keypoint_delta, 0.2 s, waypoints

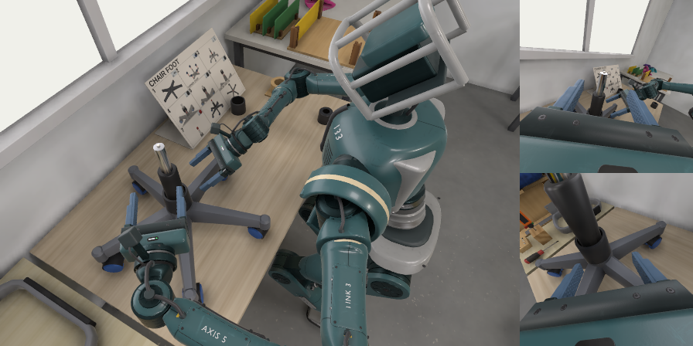R -171 742 570, -78 52 -35, -42 0 91, 88. L -201 536 355, -18 3 98, 98 0 18, 78. Base. Camera 955, 0 79 61, 100 0 0

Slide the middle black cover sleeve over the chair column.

R518505545482504517504503526 L500498500500504501500504501 B500500500
